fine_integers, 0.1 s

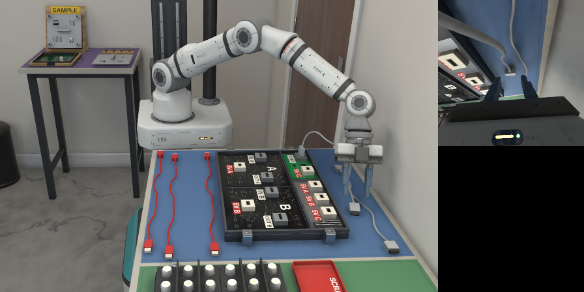R 685 449 871, 46 -10 -88, 21 98 0, 43. Base. Camera 1584 -26 1460, -89 12 -44, 12 99 2
68534,44915,87131,2773,26403,-751,4272,0,0,0

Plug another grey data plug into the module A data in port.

68641,44807,86747,2747,26353,-640,4272,-7,0,-1
